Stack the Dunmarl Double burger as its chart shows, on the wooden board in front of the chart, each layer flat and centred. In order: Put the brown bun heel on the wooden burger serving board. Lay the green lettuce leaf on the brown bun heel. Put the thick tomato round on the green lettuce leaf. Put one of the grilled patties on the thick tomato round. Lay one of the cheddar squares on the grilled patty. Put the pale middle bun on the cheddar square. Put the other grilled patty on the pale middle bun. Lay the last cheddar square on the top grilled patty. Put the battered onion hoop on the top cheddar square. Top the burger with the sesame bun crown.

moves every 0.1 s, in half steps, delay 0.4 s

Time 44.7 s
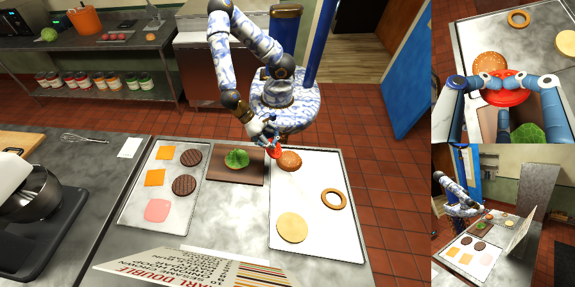C548 R536657379562570464426536443007t500491632i508503632m486509634e499561464

R425526506501508501500
R452540503
R476546500
R492542500
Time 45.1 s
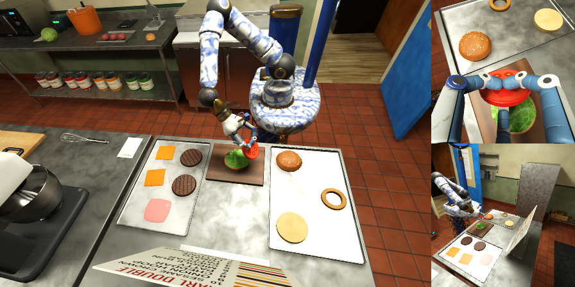C548 R514658380558570458421536450007t500491632i508503632m486509634e496565469

R500530500
R499518501497500497500
R496512504495500494500
R491510505495500494500
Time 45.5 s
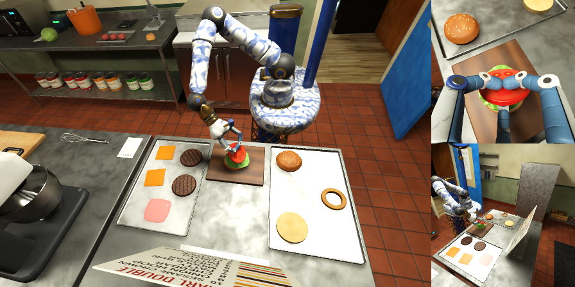C548 R505666381557570457420536452007t500491632i508503632m486509634e490572467

R496508504495500494500
R499504501
hold
R500500500
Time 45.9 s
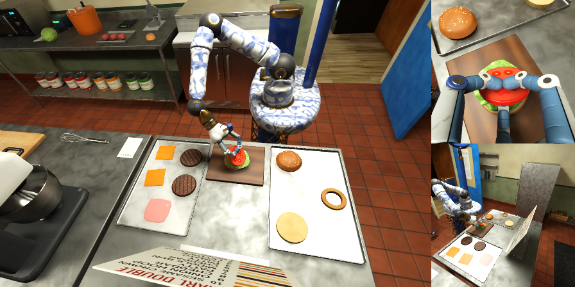C548 R504670382559568456421537451007t500491632i508503632m486509634e488576469

hold
hold
R500502500501500501500t500501499i498500499m506496496
R499504501503500503500t500498500i501502500m504497497
R499506501504500507500t500494500i504504501m501499498
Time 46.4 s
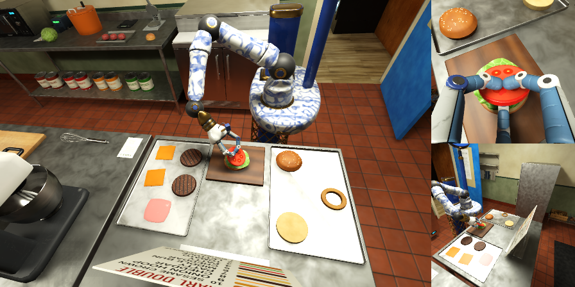C548 R504671382560565454422538451007t500491632i508503632m486509635e487578470

R500508500507500510500t500496500m502498498
R501508499511500512500t500491501i508506501m498500498
R500504500512500513500t500495501i505505501m500499498
R500500500512500516500t500490500i509507500m495502498
R500498500512500516500t500498500i502502500m498501499
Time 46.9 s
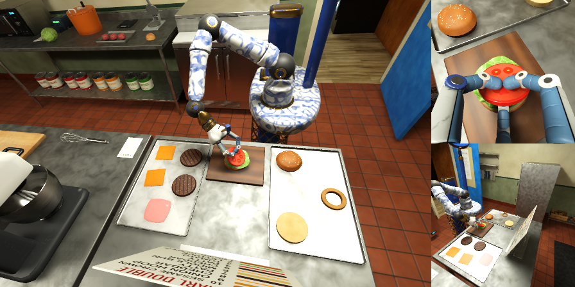C548 R504672382558569456420536451011t500488632i510505632m486509634e488576468

R497496503511500515500t500495500i505502500m493505499
R493494507511500515500t500497500i503501500m493504499
R485494511511500515500m495503500
R482498513509500513500m498501501
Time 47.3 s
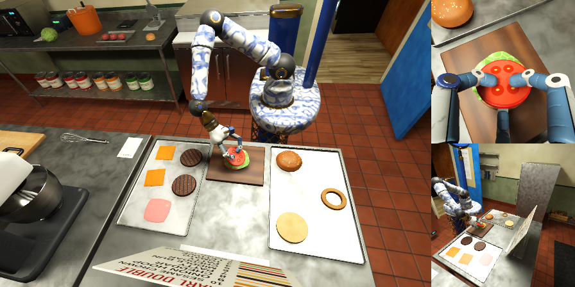C548 R503673382550578462417531454025t500479633i518511633m484509632e492568462

R482508513509500510500m501500501
R485516511509500510500
R487516509507500510500
R487512509505500509500t500497500i503501500m498501500
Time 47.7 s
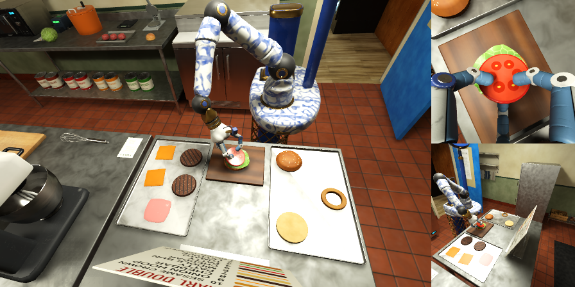C548 R501672384541585468414526456034t500475633i521512633m477513632e497562458

R490498509504500504500t500492501i507504502m493504502
R494482505503500503500t500489506i512507508m489506508
R503462497503500503500t500486513i512507512m489506512
R513450491503500503500t500484512i515509511m485508511
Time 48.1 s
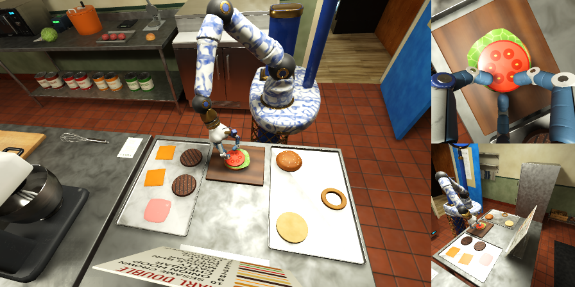C548 R497676387535590473412522458034t500475633i522513633m478513632e498560455

R521444484504500504500t500485507i514508507m486508507e541464498
R525446480
R522458483503500503500
R516472488t500497500
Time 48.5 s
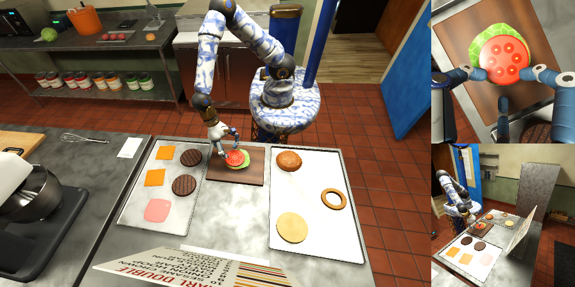C548 R497670387533591475411520458062t500461642i534520642m466519642e504555455

R509486495t500498500
hold
hold
R487500495497510503500t500497500i502501500m498502500
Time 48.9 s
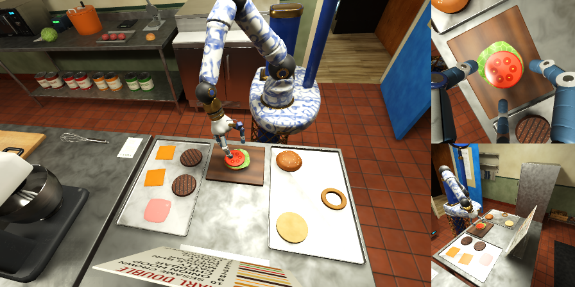C548 R501660384530593477411518459088t500449646i546526647m455526647e511549453

R476498492495520507500t500491500i507504500m493504500
R467498487494532508500t500486500i512507500m488507500
R458500484491542511500t500484500i514508500m486508500
R450500481488548514500i510506499
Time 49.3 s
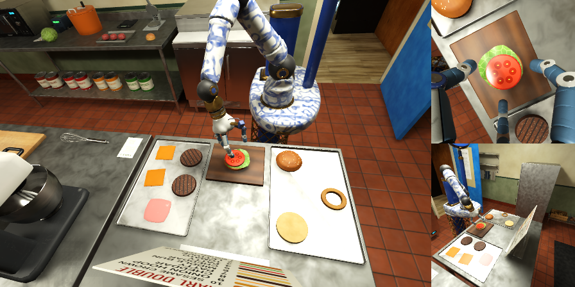C548 R502659383530593477410518460090t500447646i546526647m454526647e512549454

R447500478489552515500
R446502476489552515500
R447502475488552516500
R449504476488554516500
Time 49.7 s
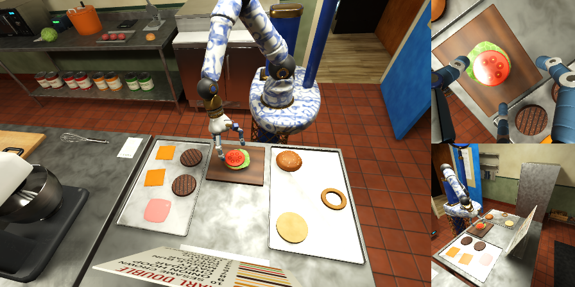C548 R493659380515593466402510483119t500432647i558534647m442534647e516546453

R449506476488554516500
R449510476489552515500
R449514476488552514500
R450518475490552507500
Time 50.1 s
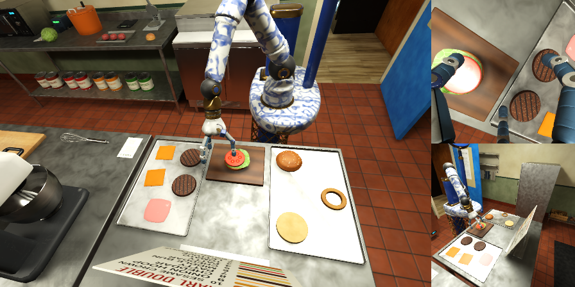C548 R481659375490590457402500521126t500429647i562536646m439535647e520544447

R450520475490552498500
R447520475491552487500
R449520476490550480500
R449520476490548477500
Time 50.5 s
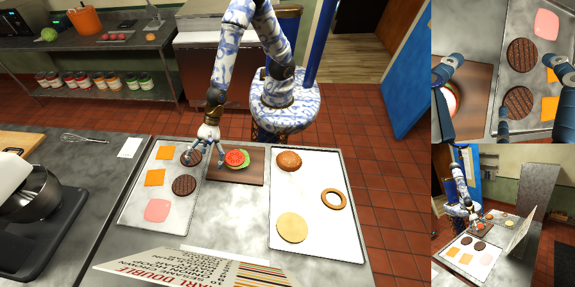C548 R469662369466584458418495557126t500429647i562536646m439536647e524546432

R449520476488546475500
R456518478490540477500
R463516483491534481500
R474510489494526487500
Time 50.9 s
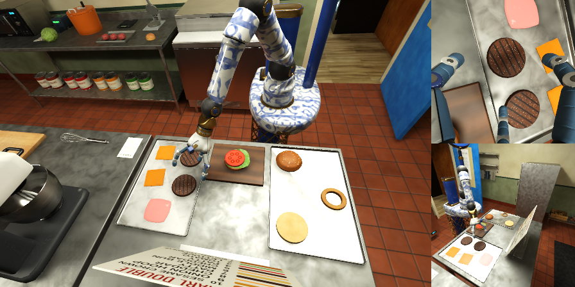C548 R458666365461586466445508583126t500429647i562536646m439536647e524552418

R483506494496518493500
R492504497
hold
R500500500500500500500
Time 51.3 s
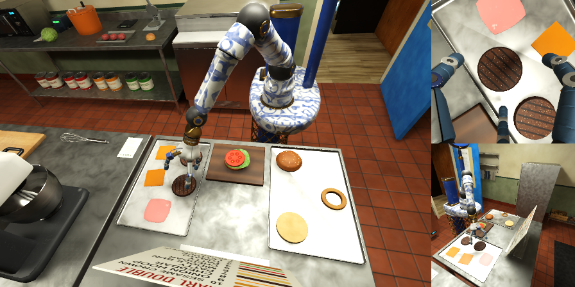C548 R449670361466589471473520594126t500429647i562536646m439536647e521559409

R500498500
hold
hold
R499504499503500494500
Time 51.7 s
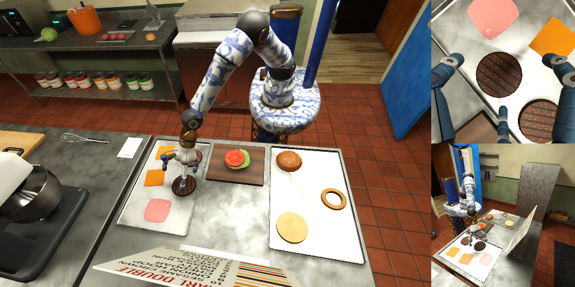C548 R447671360467590472479522595126t500429647i562536646m439536647e521560408

R499508496508500490500
R500512494512498486500
R500514494513498485500
R499518493515498481500e483536475
R498520491518498478500e477544475
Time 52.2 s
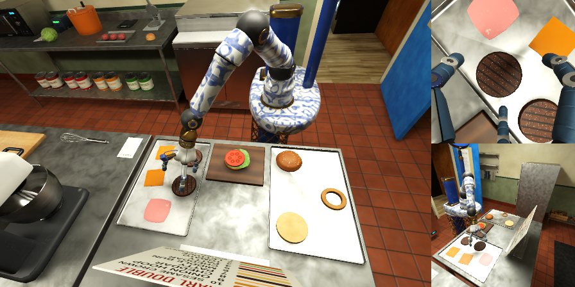C548 R447671360469591473479521596126t500429647i562536646m439536647e521561406

R498520491518498478500
R498520491517500480500
R499522493516500482500
R500524494513498485500
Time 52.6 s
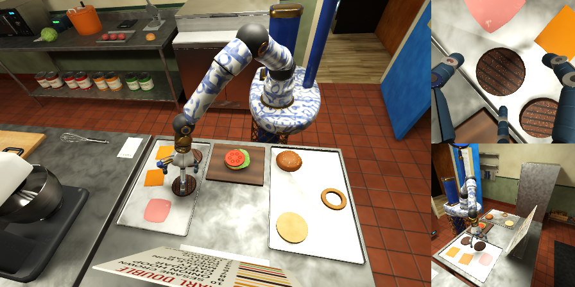C548 R448674359481597483480513597126t500429647i562536646m439536647e518569400

R500528497509498489500
R499530499505500493500
R499524499
R499516499501500499500
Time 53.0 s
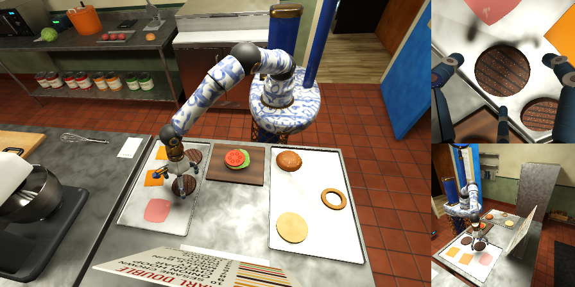C548 R448679357495600496481503598126t500429647i562536646m439536647e513580396

R500510500501500499500
R500508500
Rt500507500i494497500m505497500
Rt500513500i490494500m510494500
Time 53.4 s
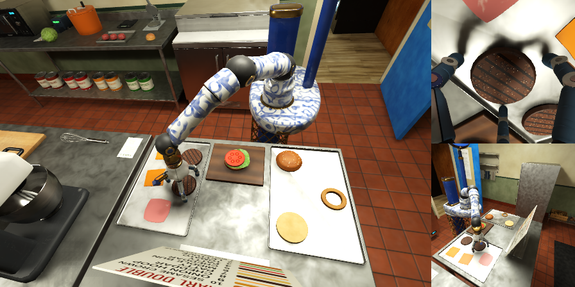C548 R447684357500600499481501598127t500429647i562536646m438536647e510586395

Rt500512500i488493501m511494500
Rt500508500i487493501m512493501
Ri487493501m512493501
Rt500503500i488493501m513493501
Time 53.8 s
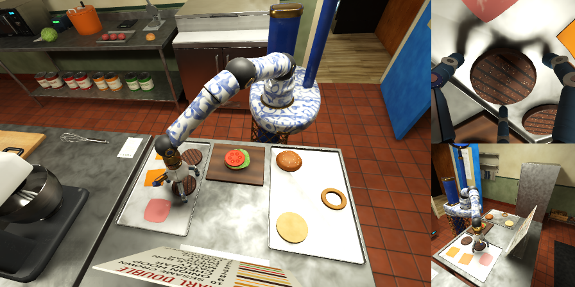C548 R447684357500600501481499598124t500432647i561535646m438536646e510586394

Rt500504500i489493501m512493501
Rt500506500i494497501m511494501
Rt500508500
Rt500509500m501499500
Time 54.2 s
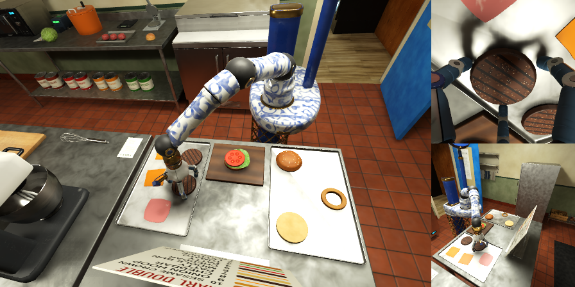C548 R447684357500600501481499598104t500442647i552530646m447531646e510586394

Rt500500501i495497500m504497500
Rt500503500i490494500m509494500
R501506499m510493501
R501502499t500505500
R501494499i490494501m510494501
R500486500t500505500
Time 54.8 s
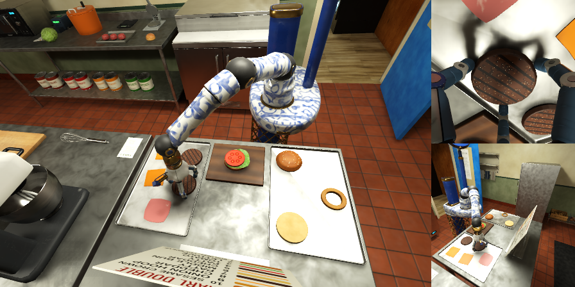C548 R447684357500600501481499598101t500443647i550529646m448530646e510586394

R500474500
R500464500i491495500m509495500
R500458500
R500458500
R500470500t500506500
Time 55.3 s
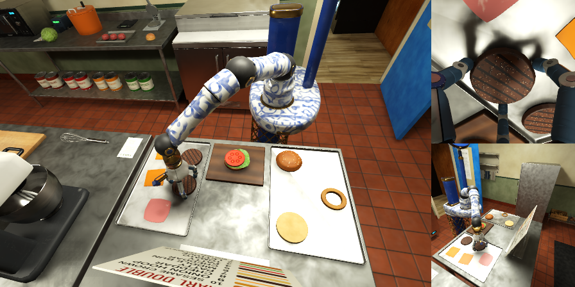C548 R448682357500600500481500598098t500442647i549528647m450528647e511584395

R500486500
hold
hold
R511492506500498500500
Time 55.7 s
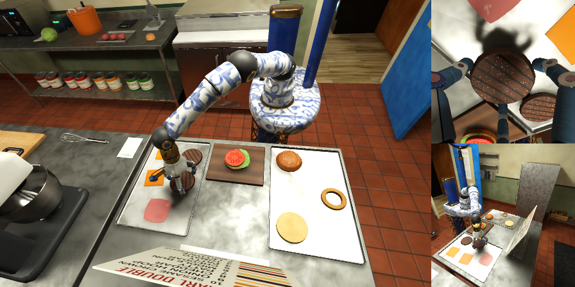C548 R448674357500600500481500598098t500443647i549528647m450528647e512580396

R524482511
R539472516500496500500m509495500
R550468519500494500500
R565468527500492500500
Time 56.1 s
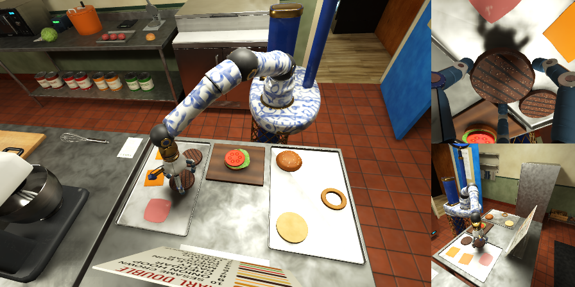C548 R448673357500600500481500598098t500443647i549528647m450528647e513579397

R579470534501490499500
R590480540501490499500
R596492543501490499500
R597498544501490499500
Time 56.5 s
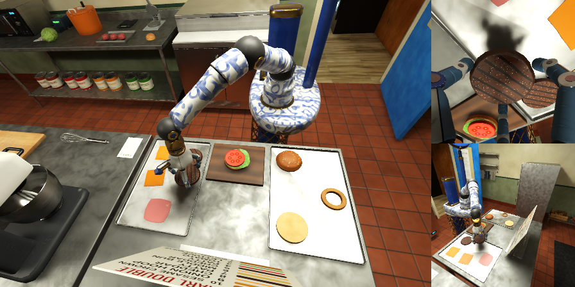C548 R457667361500600499477501597098t500443647i549528647m450528647e521567400

R598498543501490499500
R598498543501490499500
R594502541501490499500
R582512536501492499500
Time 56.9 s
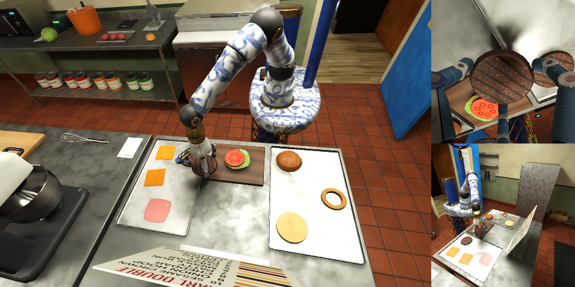C548 R476664369500600499470501595098t500443647i549528647m450528647e534553407

R564522529501494499500
R539532516
R520536507
R507530502501500499500
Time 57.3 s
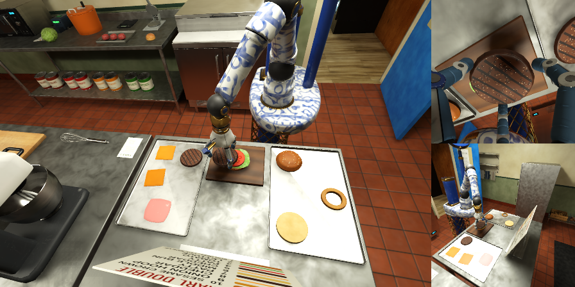C548 R496664378500600499463501593098t500443647i549528647m450528647e544545416

R501518501
hold
hold
R500500500
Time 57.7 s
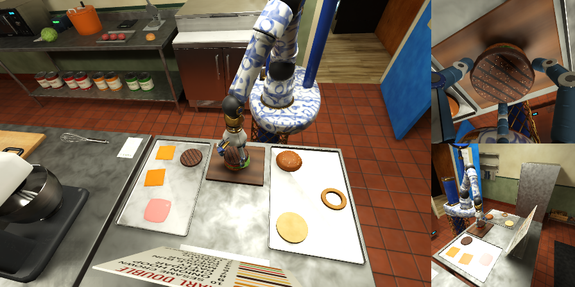C548 R504671382500600499461501592098t500443647i549528647m450528647e544546414

hold
hold
Rt500502500i495498500m505498500
Rt500496500i503502500m498502500
Rt500492500i508505500m493505500
Rt500492500i508505500m493505500
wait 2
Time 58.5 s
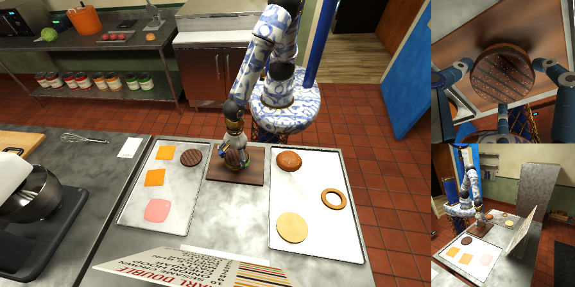C548 R504673382500600500461501592100t500441647i550529647m449529647e544547414

hold
hold
hold
R500498500t500499500i501501500m499501500
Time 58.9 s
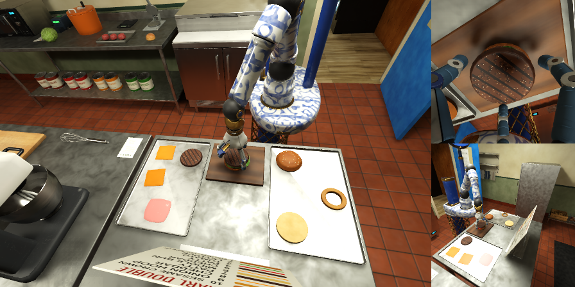C548 R504673382500600500461501592117t500433647i557533647m443533647e544547414

R500490500
R500480500
R500476500496500504500m499500500
R501476501490500509500
R503476503482500513500
R503478503479500516500
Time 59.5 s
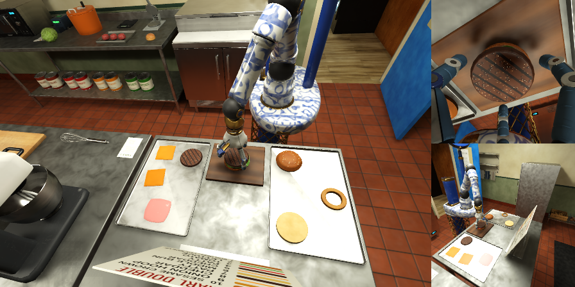C548 R504671382500600500461501592119t500432647i558534647m442534647e545546415

R500478503478500517500
R501478501478500517500
R501482501479500516500
R501484501482500513500
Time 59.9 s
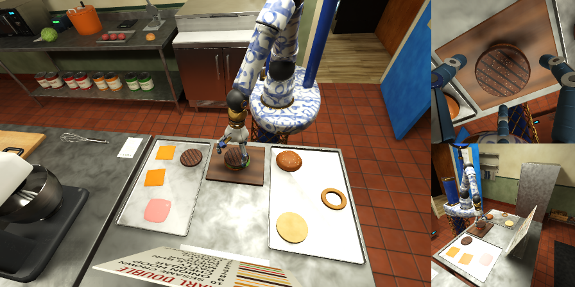C548 R504666382491599488461508592119t500432647i558534647m441534647e548541424

R501488501487502509500
R500492503493502507500
hold
hold
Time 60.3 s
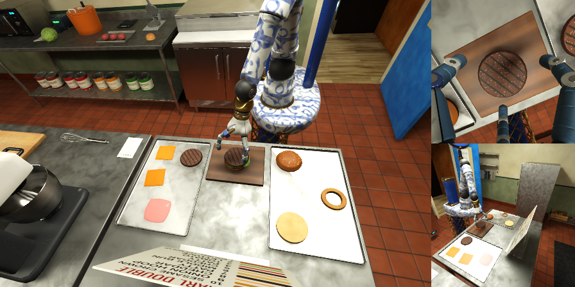C548 R504662381480594473459517590119t500432647i558534647m441534647e550537434

hold
R479500498500498503500t500506500i496497500m504497500
R456500496500494508500t500511500i491495500m509495500
R434500495501492513500t500511500i490494500m510494500
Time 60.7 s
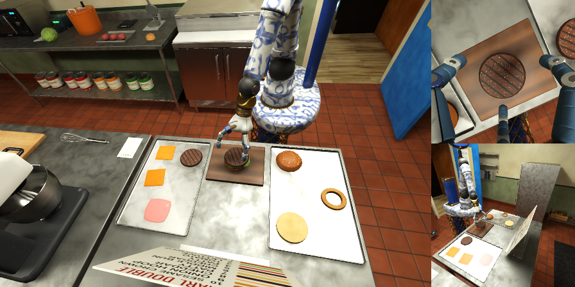C548 R504661382477593470459519589119t500432647i558534647m441534647e551537436

R417500495501492516500t500508500i490494500m510494500
R404500493501492518500i490494500m510494500
R395500495502490520500t500504500i490494500m510494500
R394502494502490520500t500505500i490494497m510494497
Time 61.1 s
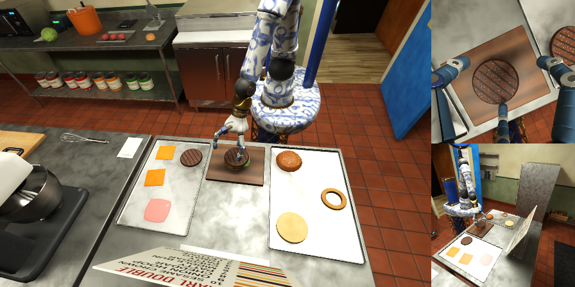C548 R496661381473592470455516588102t500442647i551530647m448530647e547538434

R394502494500490521500t500507500i490494492m511494493
R394504494500490521500t500508500i490494489m510494489
R394506494502490520500t500511495i490494489m511494489
R393510492506488513500t500512491i491495493m509495492
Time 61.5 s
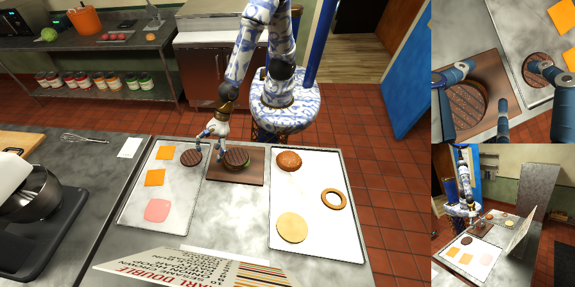C548 R474661380464588469448508585081t500447647i540523646m460523646e535541430

R394512491511486506500t500512488i497498496m503498496
R393512492515484502500t500512490i498499499m502499499
R397512491517484501500t500509494i498499500m502499500
R408512491516486499500t500506500i492495496m508496496e449552473
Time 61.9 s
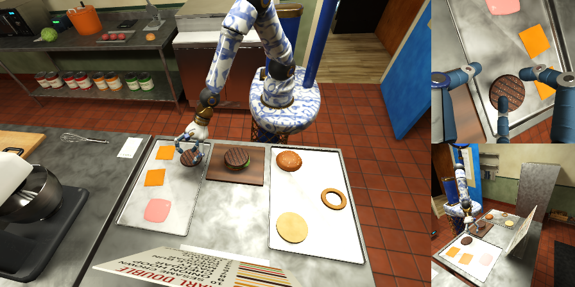C548 R451662378456584468440499580052t500460643i527515634m473515634e521548429

R423510492516488499500t500493505i498499500m502499500e456548481
R442506496511492501500t500496501e468536486
R463504498506496500500t500500498
R483502499503498500500t500505496
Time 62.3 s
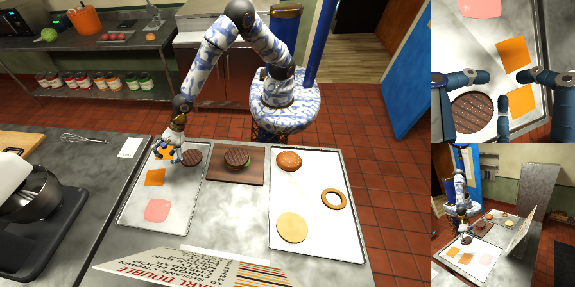C548 R429665377460588473431490572038t500472633i523513632m477513632e510558423

hold
Rt500504498i499500499m500500499
Rt500501500i501500500m499500500
R499502499t500501500
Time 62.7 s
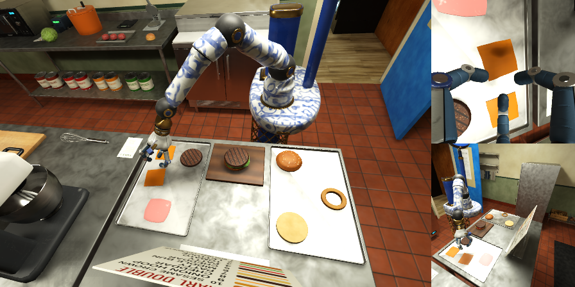C548 R420667376461589477428486568039t500470634i523513633m477513633e505564421

R496508498502496496500i501500500
R493516501505492490500
R488522505508490485500
R487528504511488482500
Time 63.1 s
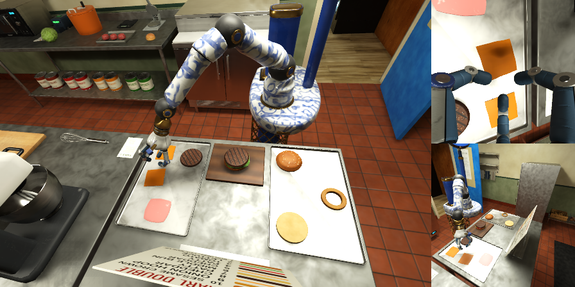C548 R420667376461589477428486568038t500473633i523513632m477513632e505564420

R483534502512486478500
R481538503513484475500
R481540503513482475500
R483538505511484476500
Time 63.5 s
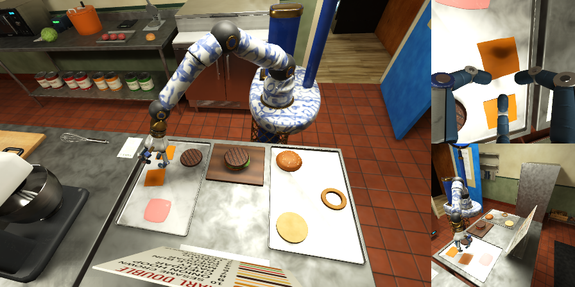C548 R418671377472594480423490563038t500473633i524513632m477513633e499571420

R484534503511486479500
R487530504509488483500
R491530502508492490500
R496532501509498498500
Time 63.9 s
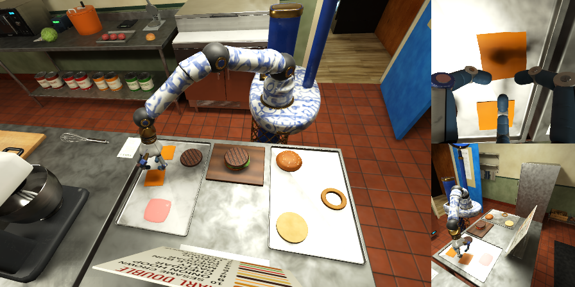C548 R415680378492599487415500552038t500473633i524513632m477513633e489589419

R497526500508500500500
R497518500
hold
Rt500503501i498500501m502500501
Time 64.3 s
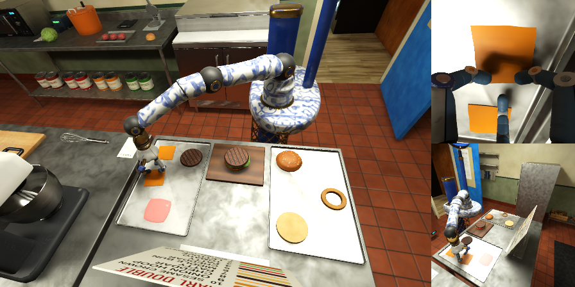C548 R414687379501600494412503547038t500473633i524513632m477513633e485606417

Rt500505501i496499501m504499501
R500508500
Rt500499500i496498500m504498500
Ri500501500m504498500
